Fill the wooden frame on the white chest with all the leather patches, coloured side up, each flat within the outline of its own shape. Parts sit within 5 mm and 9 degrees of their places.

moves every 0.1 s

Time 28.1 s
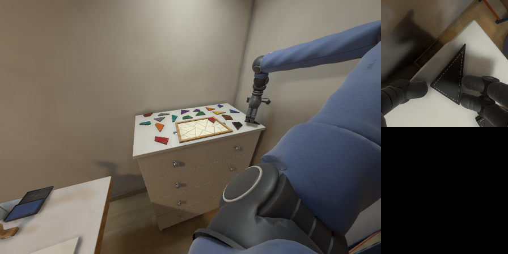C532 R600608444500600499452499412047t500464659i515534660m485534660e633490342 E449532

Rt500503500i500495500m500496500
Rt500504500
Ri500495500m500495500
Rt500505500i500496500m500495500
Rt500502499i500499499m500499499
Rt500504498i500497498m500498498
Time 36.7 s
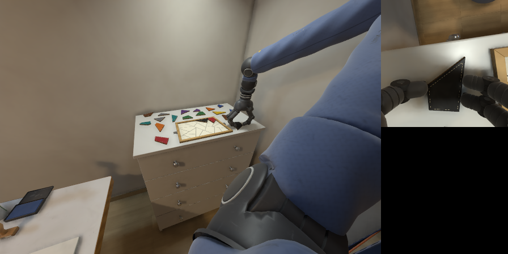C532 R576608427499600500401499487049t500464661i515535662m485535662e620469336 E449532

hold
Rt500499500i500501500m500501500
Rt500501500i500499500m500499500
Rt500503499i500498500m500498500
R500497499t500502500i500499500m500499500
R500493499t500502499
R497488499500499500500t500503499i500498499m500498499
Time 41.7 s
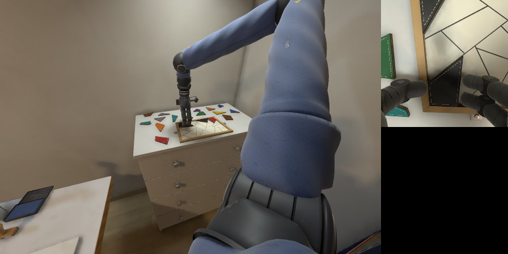C532 R490603428500600498522498403050t500463662i515536664m485536664e577472375 E449532

R500496499t500499500i500501500m500501500
Rt500499500
hold
R495495501t500501498
R486489505500499499500t500503498i500498500m500498500
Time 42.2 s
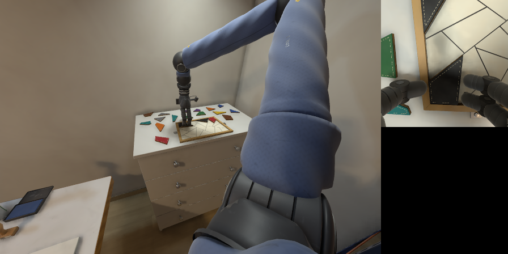C532 R489602428500600498522498403052t500463662i515537664m485537664e576471375 E449532

R472487511500498499500t500503497i500497496m500497496
R457492516501498500500t500500501i500499500m500499500
R449499521501497500500t500501501i500499500m500499500
R448503522501497500500t500500499i500498498m500498498
R448506522501497501500t500499500i500500499m500500499
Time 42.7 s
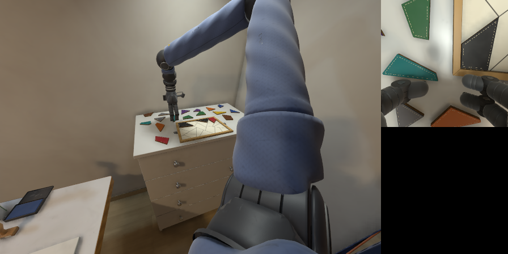C532 R468600438502600498526498404047t500465660i515534663m485534663e552469380 E449532

R449509522501497502500t500501500i500498499m500498499
R454510520t500502499i500499499m500499499e455518519
R463509515501498501500t500501499i500500499m500500499e470526522
R475507510t500502498i500499499m500499499e486528520
R488504505t500500499e496522515
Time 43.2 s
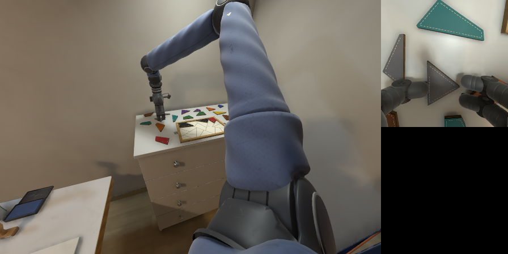C532 R447605447501600498530498405045t500466659i515533661m485533661e532477388 E449532

R495500501e499513509
hold
R500499498
hold
hold
hold
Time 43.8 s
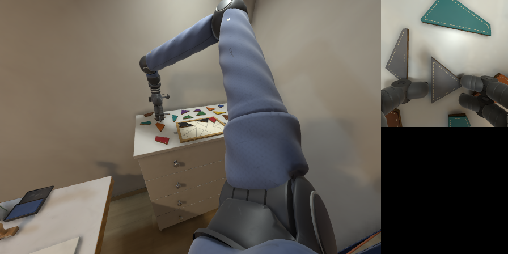C532 R445606448500600499530499405044t500466658i515532660m485533660e532480390 E449532

R501500499e499508505
R502502500e501512508
R502503500e502514509
R500502499e501512508
R500501498e499509506
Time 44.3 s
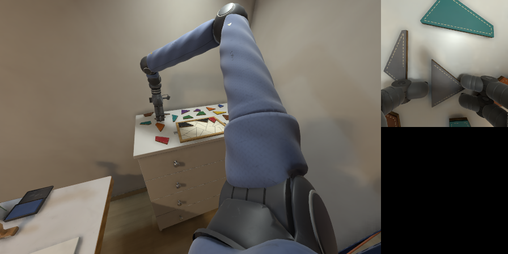C532 R445607449500600499530499405044t500466658i515532660m485533660e534483392 E449532

hold
hold
hold
Rt500506500i500495499m500495499
hold
Ri500495500m500495500
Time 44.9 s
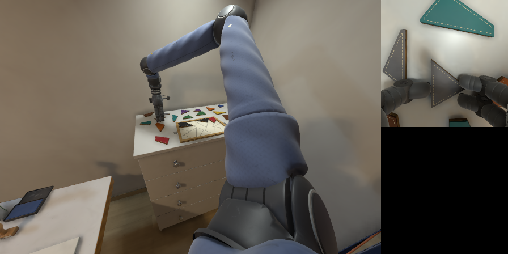C532 R445608449500600499530499405039t500469658i515530660m485530660e534484393 E449532

Rt500503500i500495500m500495500
Rt500500499i500499499m500499499
Rt500502498i500498498m500498498
Rt500504497i500497498m500497498
Rt500504498
R500495498t500505498i500496499m500496499
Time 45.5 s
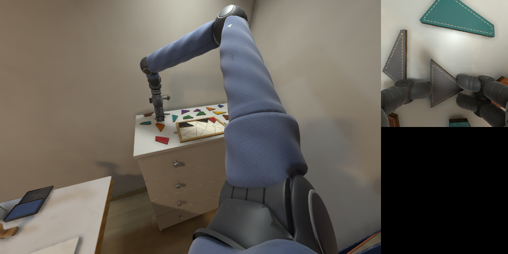C532 R445608449500600499530499405036t500470658i515528660m485528660e534484393 E449532

R500489498
R504485495500496500500
R511483489500489500500
R522484479500480500500
R533486468500470500500
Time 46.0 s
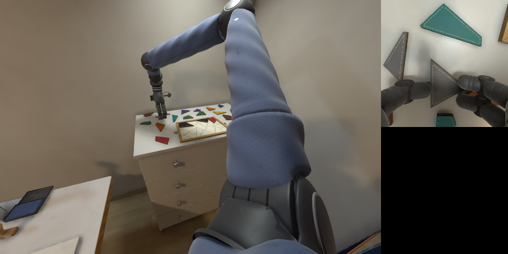C532 R450602444500600499545499411036t500470658i515528660m485528660e541479389 E449532

R540490463500464500500e542489487
R541495461500462499500
R541499461500462499500
R541499460499461499500
R542499461499461499500
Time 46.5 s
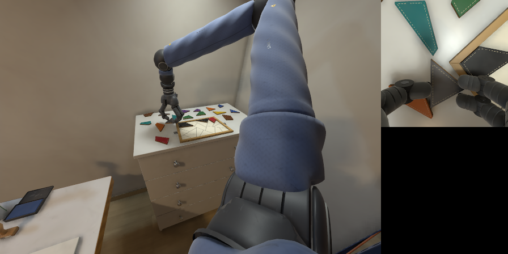C532 R471600425501600500591500459036t500470658i515528660m485528660e564473380 E449532

R542500461499461499500
R538503464499465499500
R530505471500473499500e530506491
R520506480499481499500
R511505489499490499500
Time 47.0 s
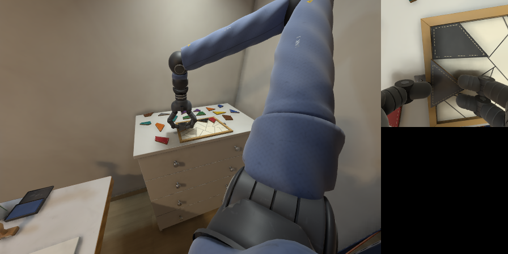C532 R487602409501600501599499514036t500470658i515528660m485528660e583474374 E449532

R504502495500496499500
hold
hold
hold
R500500498
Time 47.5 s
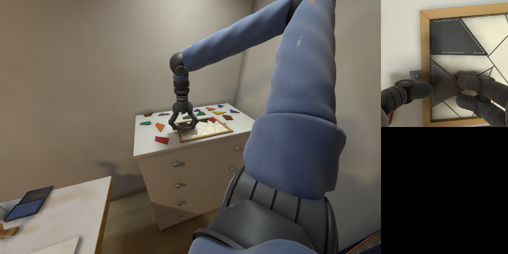C532 R489603408501600501598498518036t500470658i515528660m485528660e583473373 E449532

R500502498500499500500
R500503498
R500503499
R500504499
R499503499
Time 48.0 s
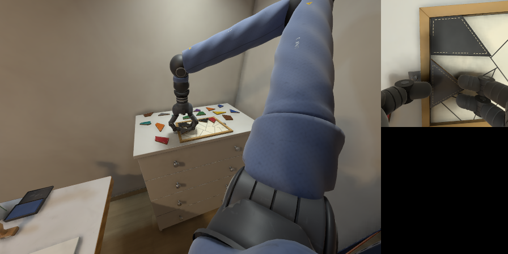C532 R489605408502600501598498519036t500470658i515528660m485528660e583474374 E449532

R499501498
R499499498
R499499498
hold
hold
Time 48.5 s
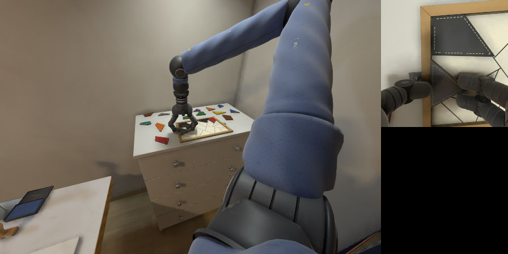C532 R488606408501600501598498519036t500470658i515528660m485528660e582475375 E449532

hold
Rt500502499i500498499m500498499
Rt500501500i500499500m500499500
Rt500498500i500502500m500502500
Rt500497500i500503500m500503500
Rt500496500i500504500m500504500
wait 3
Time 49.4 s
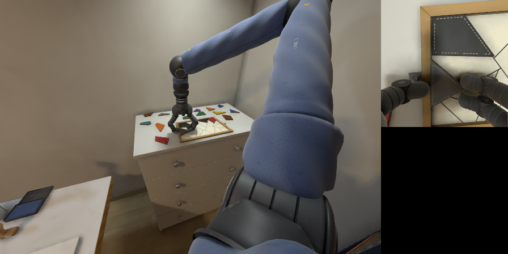C532 R488606408501600501598498519044t500466658i515532660m485532660e582475375 E449532

R500495499
R500490499
R495486501500498500500
R484484505500496500500
R469487512500492500500
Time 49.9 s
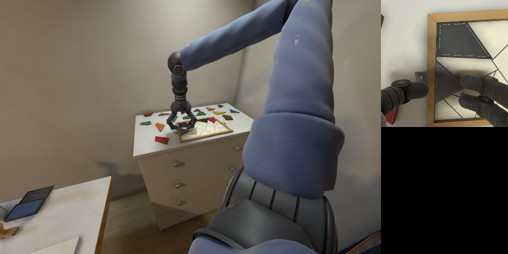C532 R485601409501600501598499522044t500466658i515532660m485532660e579472374 E449532

R455494518500488500500
R447501522500486500500
R443507524500485500500
R447509522500486501500e446507519
R457509518501488501500e466521524
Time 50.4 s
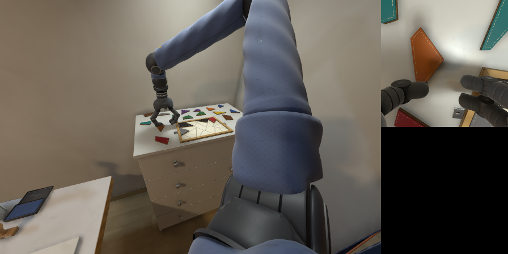C532 R459603421503600500589497545044t500466658i515532660m485532660e550468380 E449532

R471507512501492502500e484527524
R485505507501495502500e495523518
R494501502e500515511
R498499499
hold
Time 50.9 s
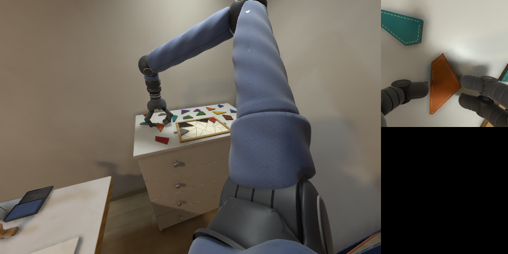C532 R450606425502600501585498552044t500466658i515532660m485532660e545476387 E449532

hold
hold
R501502499
R501505498
hold
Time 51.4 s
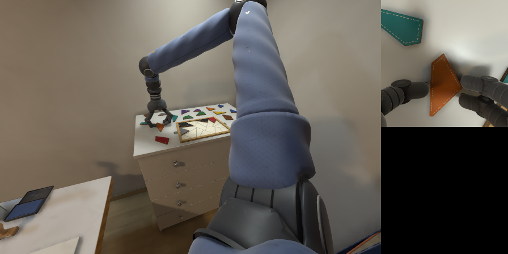C532 R450607425501600501585498552044t500466658i515532660m485532660e545476387 E449532

hold
R500498499
hold
Rt500501500i500496500m500496500
Rt500508500i500495500m500495500
Ri500495500m500495500
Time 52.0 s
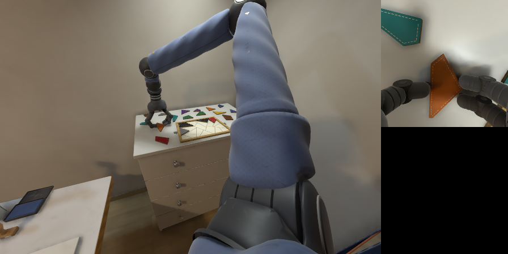C532 R450608425501600501585498552038t500469659i515529660m485529660e545477387 E449532

Rt500505500i500495500m500495500
Rt500500499i500498499m500498499
Rt500502498i500496498m500497498
Rt500504497i500496498m500496498
hold
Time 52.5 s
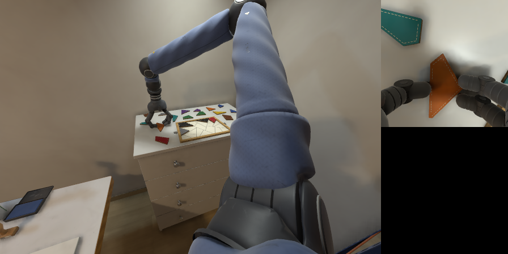C532 R450608425501600501585498552037t500469659i515529660m485529660e545477387 E449532

R500497498t500505498m500497499
R500492498
R501487498500502500500
R508484497500509500500
R517484496500519500500
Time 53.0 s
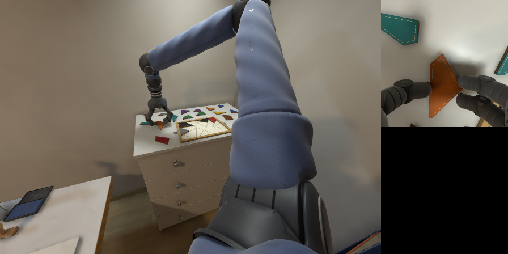C532 R453603424501600501590498544037t500469659i515529660m485529660e547475386 E449532

R530486494500533500500
R539489492500544500500e543517503
R543494490500549500500e547522504
R544497491500551499500e546524502
R544498490499551499500
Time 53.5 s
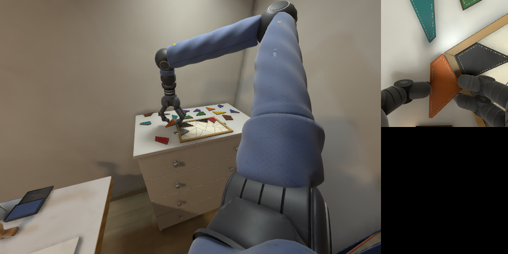C532 R473599421500600500593500463037t500469659i515529660m485529660e570483386 E449532

R544499490499550499500
R544500491500551499500
R543501491500549499500
R535504492500541499500e532517493
R527507494499531498500e519499489
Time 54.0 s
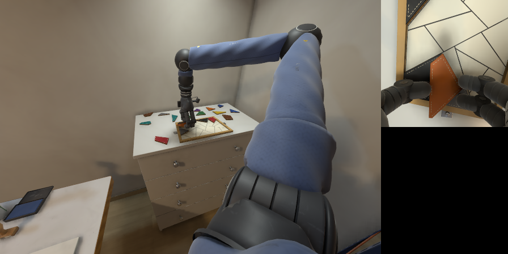C532 R492601417499600499540500408037t500469659i515529660m485529660e594497383 E449532

R516505496500519498500e507489490
R508503497500509499500e502491493
R503500498500503499500
hold
R500498499500500500500
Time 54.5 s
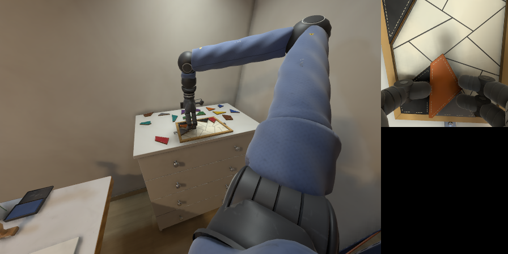C532 R497603416501600499523499403037t500469659i515529660m485529660e596493380 E449532

R500499498
hold
R500500498e499497499
R500501498e497493498
R500503498e496492497
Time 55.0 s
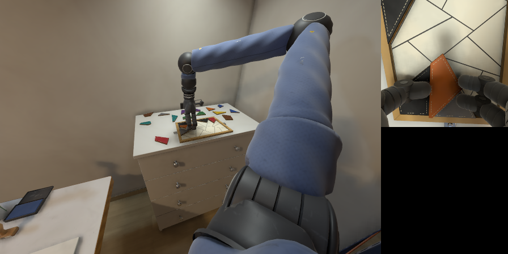C532 R497604416501600499523499403037t500469659i515529660m485529660e596491379 E449532

R501504498e496493497
R500502499e495492497
R499500499e494490497
R496499499e492490498
R495498499e492490498
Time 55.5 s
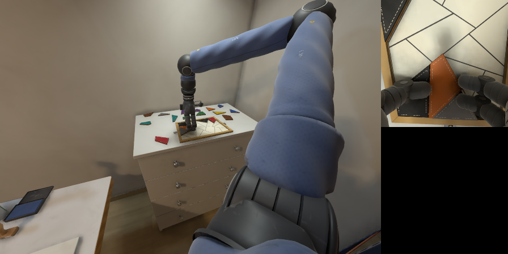C532 R496606416501600499523499403037t500469659i515529660m485529660e592485377 E449532

hold
hold
hold
Rt500504498i500497499m500498499
Rt500501500i500499500m500499500
Rt500499500i500501500m500501500
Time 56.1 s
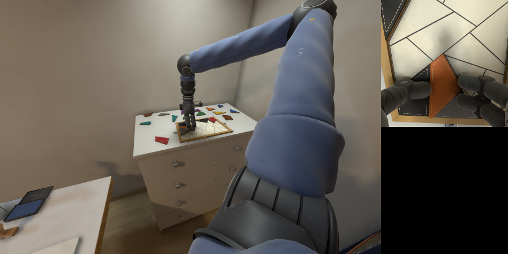C532 R495606416500600499523499403037t500469659i515529660m485529660e591483376 E449532

Rt500497500i500502500m500502500
Rt500496500i500504500m500504500
Rt500497500
Rt500499500
hold
hold
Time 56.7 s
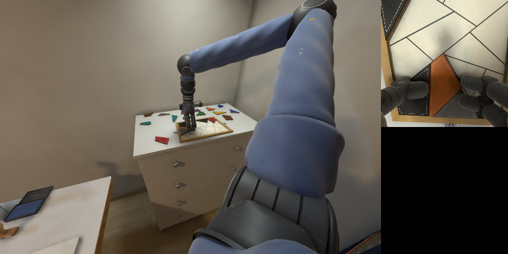C532 R496606416500600499523499403045t500465659i515533660m485532660e591483376 E449532

R500495498
R500491498
hold
hold
hold
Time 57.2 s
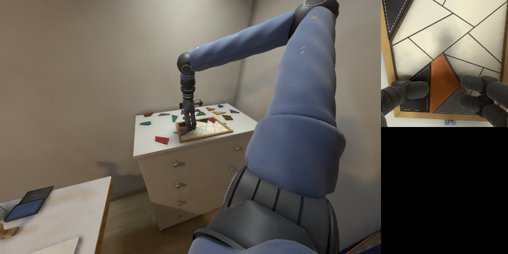C532 R495604416500600499523499403045t500466659i515533660m485533660e591482376 E449532

R500498499
R501497500t500498501i500503501m500503501
R504492507500496500500
R508487518500491500500
R514488532500484500500
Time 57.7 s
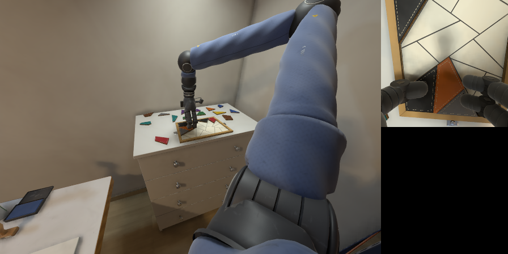C532 R497601420501600499529498404049t500464660i515535661m485535661e591481375 E449532

R519493544500479500500
R522497549501477500500
R523498551501476500500
R522498549501476500500
R521500549501476500500
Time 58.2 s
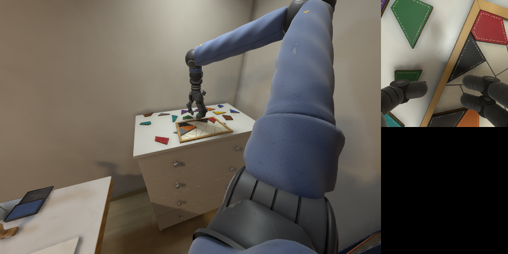C532 R507600443501600498562498421049t500464660i515535661m485535661e585478375 E449532

R522505549502476500500
R521509548502477500500
R519510541501481499500
R514508531501485499500
R508505517502491500500
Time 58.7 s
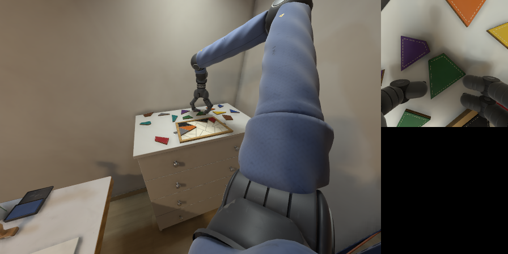C532 R518605469502600498588497453049t500464660i515535661m485535661e574478380 E449532

R504502507502496500500
hold
hold
hold
hold
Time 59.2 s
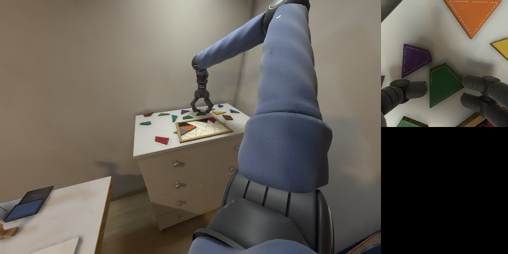C532 R519606471502600500590498456049t500464660i515535661m485535661e574478381 E449532

R500503498
R501507498
hold
hold
R500498498
hold
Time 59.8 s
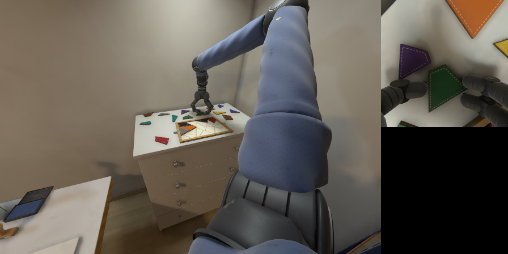C532 R519608471502600500590498456049t500464660i515535661m485535661e574479382 E449532

Rt500504499i500496499m500496499
Rt500505499i500495499m500495499
hold
Ri500499499m500499499
Rt500504499i500498499m500498499
Rt500506498i500496499m500497499
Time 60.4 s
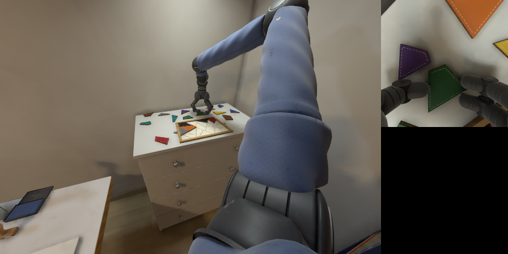C532 R519608471502600500590498456044t500467659i515533661m485533660e574480382 E449532

Rt500507497i500495498m500495498
R500493498
R499487497
R495482488500506500500
R490482476500514500500
R483486459500524500500
